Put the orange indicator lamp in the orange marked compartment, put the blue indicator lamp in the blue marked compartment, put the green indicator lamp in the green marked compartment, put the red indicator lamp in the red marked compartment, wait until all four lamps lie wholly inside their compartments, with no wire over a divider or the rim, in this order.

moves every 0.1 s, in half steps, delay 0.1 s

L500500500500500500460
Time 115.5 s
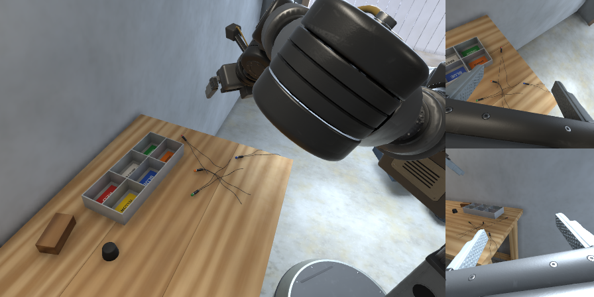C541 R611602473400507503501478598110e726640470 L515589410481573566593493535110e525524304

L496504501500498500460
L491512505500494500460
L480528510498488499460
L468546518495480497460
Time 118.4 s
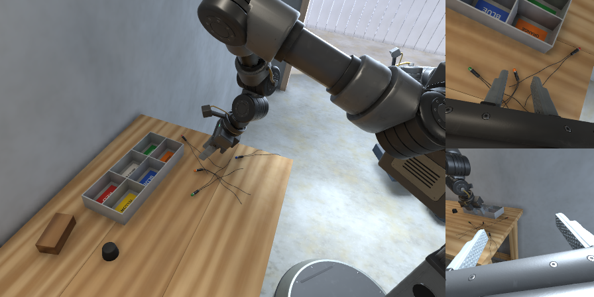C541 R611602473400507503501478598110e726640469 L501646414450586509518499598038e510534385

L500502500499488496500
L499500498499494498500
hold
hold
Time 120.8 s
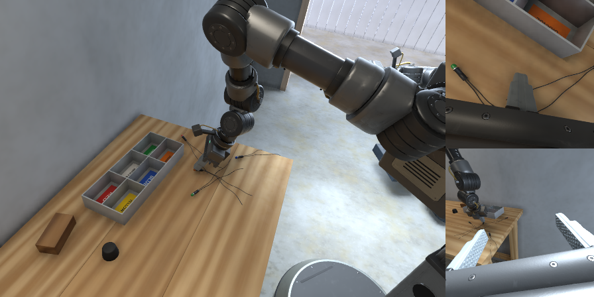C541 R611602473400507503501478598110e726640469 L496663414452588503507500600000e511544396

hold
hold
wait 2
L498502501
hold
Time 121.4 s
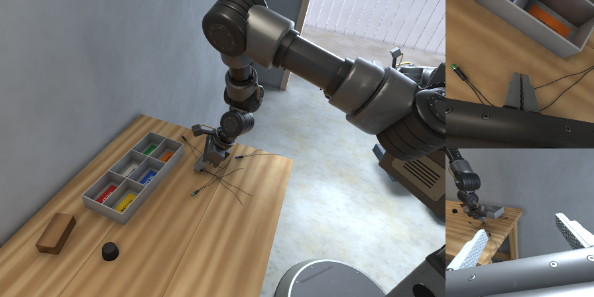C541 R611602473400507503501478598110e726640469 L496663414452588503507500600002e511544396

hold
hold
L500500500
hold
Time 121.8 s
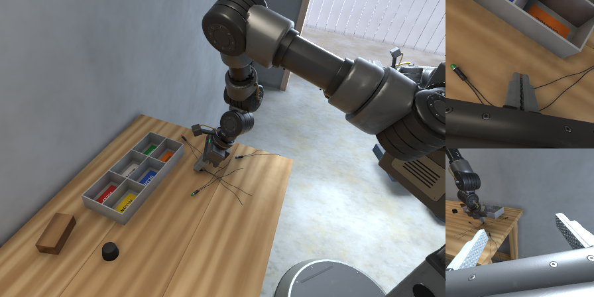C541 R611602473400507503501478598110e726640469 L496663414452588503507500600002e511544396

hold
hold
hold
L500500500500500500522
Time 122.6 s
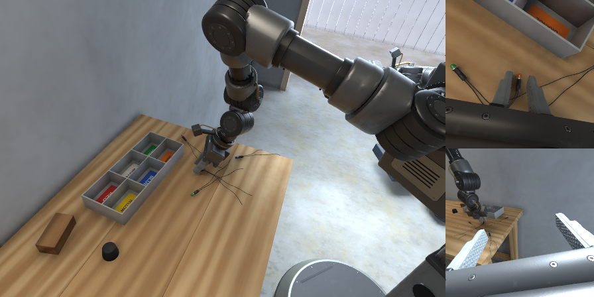C541 R611602473400507503501478598110e726640469 L496663414452588503507500600024e511544396

hold
L499496498
L501488498e492496481
L507470496e488486466
L513452496e487480456
L516440497e492470459
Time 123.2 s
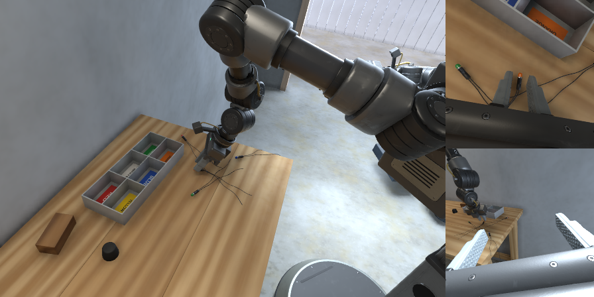C541 R611602473400507503501478598110e726640470 L497659414452588503507500600024e510543393

L518440499500500500514e499464471
L516452499
L513468500
L506486500
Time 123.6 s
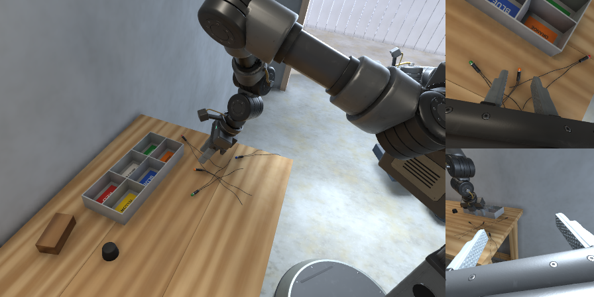C541 R611602473400507503501478598110e726640469 L500648413452588503507500600038e510536387

L500494500
hold
hold
hold
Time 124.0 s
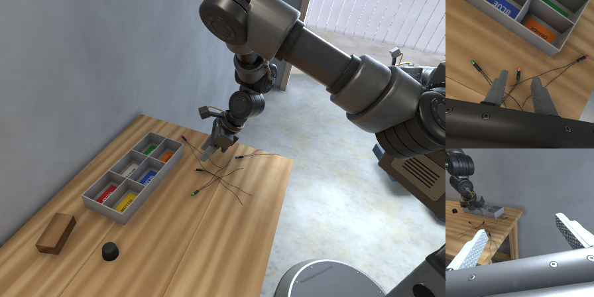C541 R611602473400507503501478598110e726640469 L500647413452588503507500600038e510534386

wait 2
L498506501500504500486
L496512501500510500500
L492524502500520500500
L489536504499528498500
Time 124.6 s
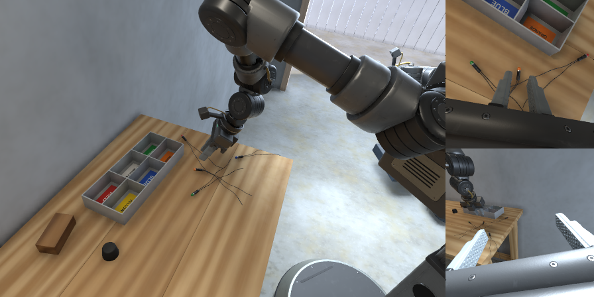C541 R611602473400507503501478598110e726640469 L500648413452588504509500600024e510535386

L485546505499534498500
L485550505502534499500
L487544504502528501500
L488538502502520501500
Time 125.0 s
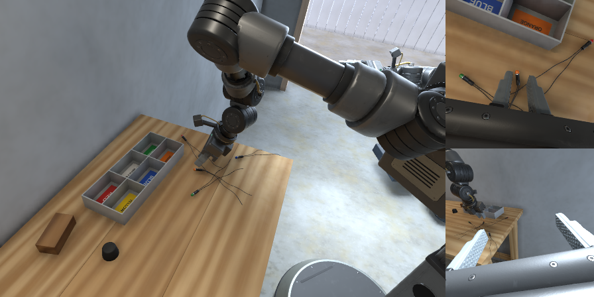C541 R611602473400507503501478598110e726640469 L497656414455588514530500595024e505543379

L492526502500510500500
L496516501
L501506502
hold
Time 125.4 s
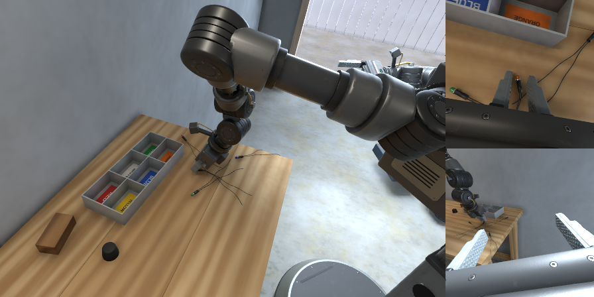C541 R611602473400507503501478598110e726640469 L495662415456588518538500592024e503548375

hold
L500500500500500500482
hold
hold
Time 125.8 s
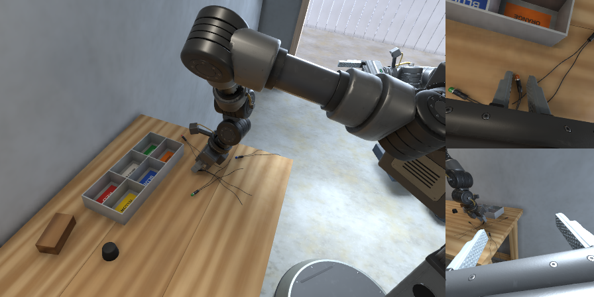C541 R611602473400507503501478598110e726640469 L496663415456588518538500592019e503548375

hold
hold
hold
L502500499502500499522
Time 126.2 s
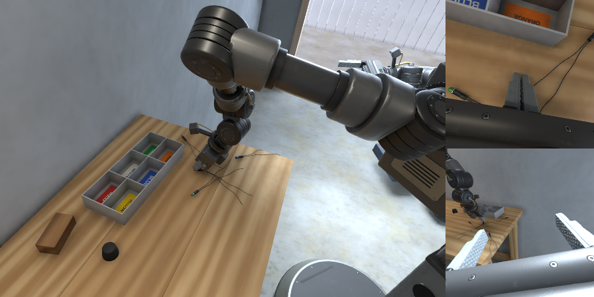C541 R611602473400507503501478598110e726640469 L496663415456588518538500592002e503548376

hold
L500500500500500500500
hold
L500500500
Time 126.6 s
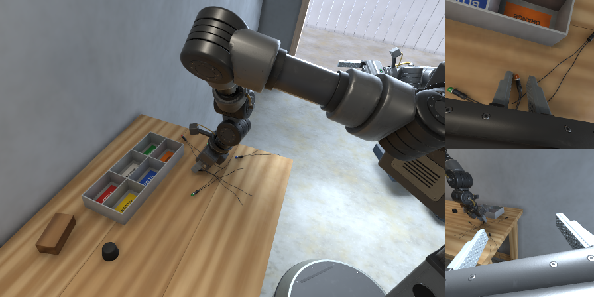C541 R611602473400507503501478598110e726640469 L496663415456588518538500592024e503548375

hold
hold
L501492498
L503482497
L507462496
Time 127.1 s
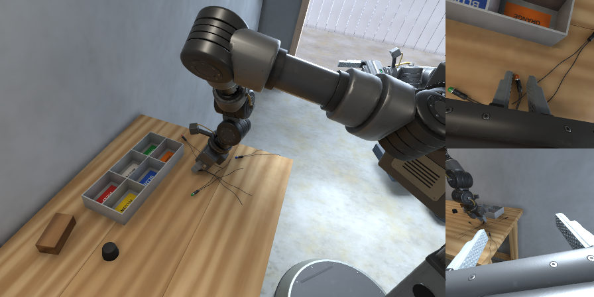C541 R611602473400507503501478598110e726640469 L496662415456588518538500592024e503548375

L513446494
L517436493
L519436492501500502514
L515450493
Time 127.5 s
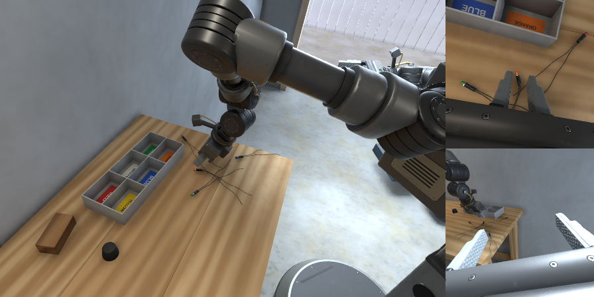C541 R611602473400507503501478598110e726640469 L498653414456588518538500592024e504541372

L511468495
L505486496
hold
hold
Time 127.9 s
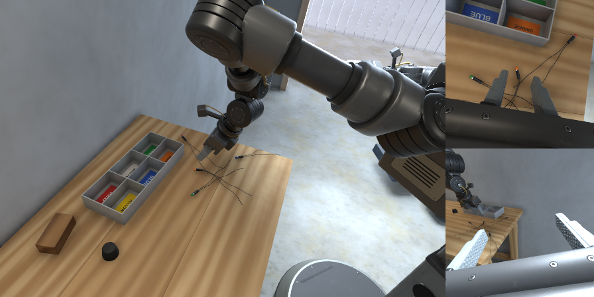C541 R611602473400507503501478598110e726640469 L500645413456588519538500592038e505535370

hold
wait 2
L497510503500500500486
L493524504
L487544506
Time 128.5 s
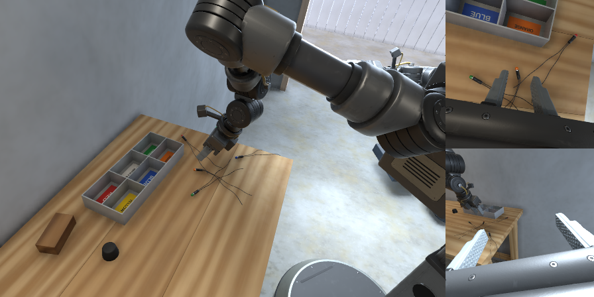C541 R611602473400507503501478598110e726640469 L500647413456588519538500592030e505536370

L481560508499500498500
L480566508
L483558507
L491540505500500500500
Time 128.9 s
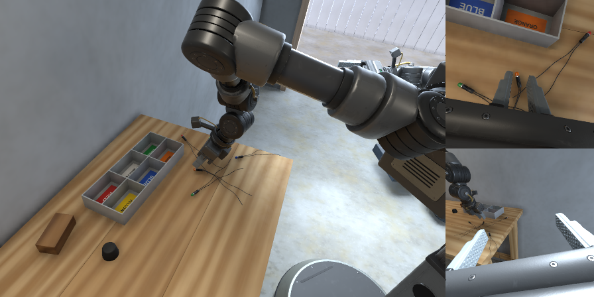C541 R611602473400507503501478598110e726640469 L496658414456588518538500592024e503544373

L497522503
hold
L500502500
hold
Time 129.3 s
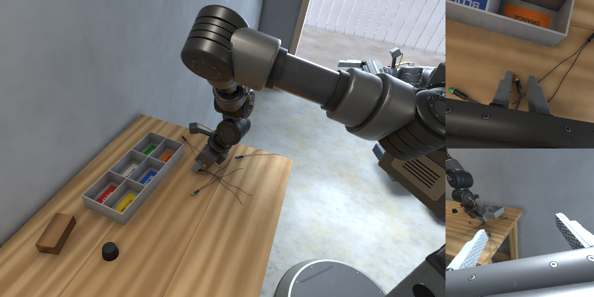C541 R611602473400507503501478598110e726640469 L496662415456588518538500592024e503548376

L499500498500500500483
hold
hold
hold
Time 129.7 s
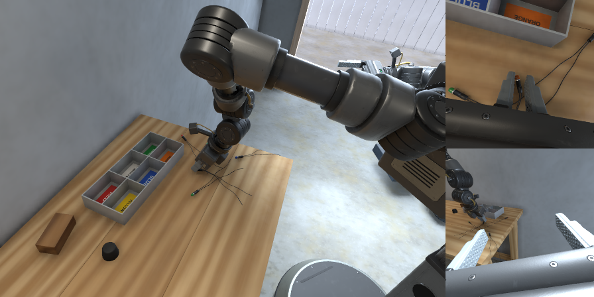C541 R611602473400507503501478598110e726640469 L495662415456588518538500592010e503548375

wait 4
L500500500500500500520
hold
hold
hold
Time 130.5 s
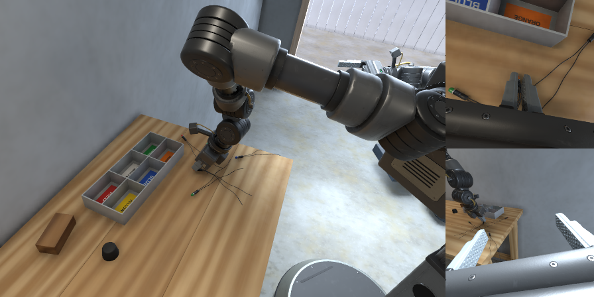C541 R611602473400507503501478598110e726640469 L495662415456588518538500592015e503548375

hold
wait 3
L502492499
L504482499
L510462497
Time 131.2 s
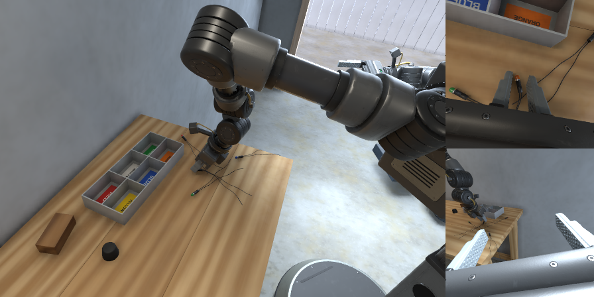C541 R611602473400507503501478598110e726640469 L495662415456588518538500592024e503548375

L513446494501498502500
L517436493
L519436492500498500514
L517450493500500500500
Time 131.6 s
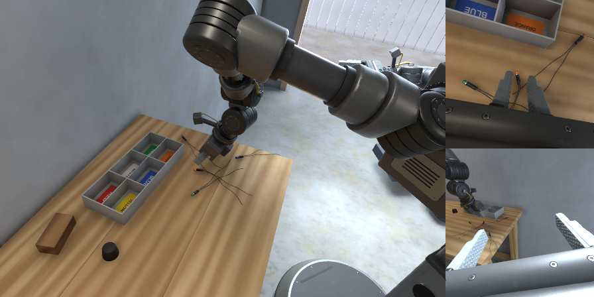C541 R611602473400507503501478598110e726640469 L498653414456588518538500593024e504541373

L511468495
L505486496
hold
hold
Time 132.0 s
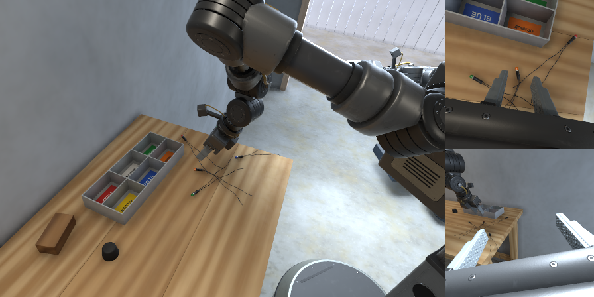C541 R611602473400507503501478598110e726640469 L500645413456588518538500593038e505535371

hold
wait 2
L499506502500500500486
L495516504
L491534505
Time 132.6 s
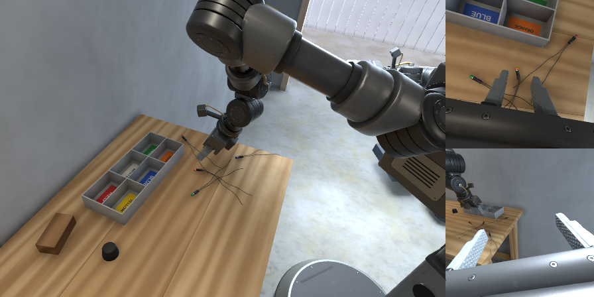C541 R611602473400507503501478598110e726640469 L500646413456588518537500593030e505535371

L487550506500498500500
L483562507
L483562507
L487552506
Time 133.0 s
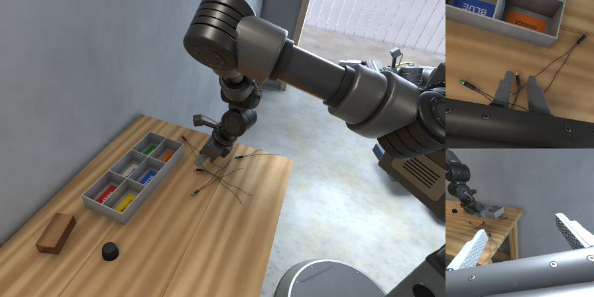C541 R611602473400507503501478598110e726640469 L497656414455588517537500593024e504542375

L490540503
L496524501
L498514501
hold
